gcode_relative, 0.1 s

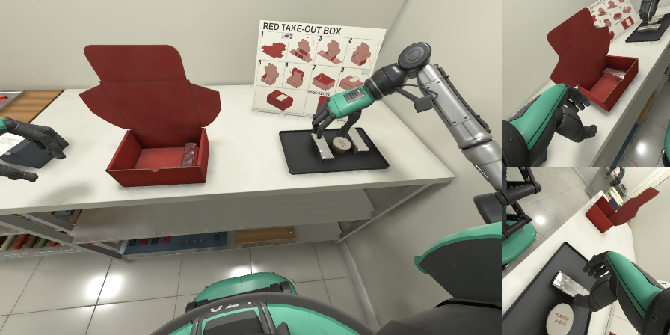R 474 -325 89, 11 -1 -99, 8 100 0, 48, tips 15 15 124, 21 79 125, 4 78 126, -12 79 122, -28 81 110. L 417 348 152, -3 -23 -97, -83 55 -11, 41, tips 14 -19 125, 21 -75 126, 4 -75 125, -12 -75 122, -28 -76 109. Base. Head -11 46. Camera 131 -15 430, 59 -13 -79, -18 -98 2

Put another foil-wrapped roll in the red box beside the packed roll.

T1 G91 G1 X-1.9 Y0.2 Z-9.3 A0.0 B0.0 C0.0 S48.1
T2 G91 G1 X0.0 Y0.0 Z0.0 A0.0 B0.0 C0.0 S40.6
